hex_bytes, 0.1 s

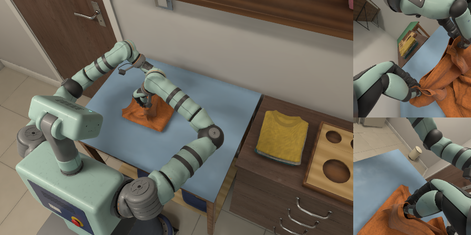R -234 973 712, 7 100 -3, -89 7 45, 0, tips 12 30 105, 18 42 105, 4 43 106. L -183 972 831, 14 99 0, -92 13 38, 0, tips 12 -30 105, 18 -41 105, 3 -39 106. Base. Camera 1125, -8 83 55, 100 10 0

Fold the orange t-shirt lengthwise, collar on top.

800800800800800800FFF8008008008008008008008008008048007FE800800800FFF8008008008008008008008008007FD861800
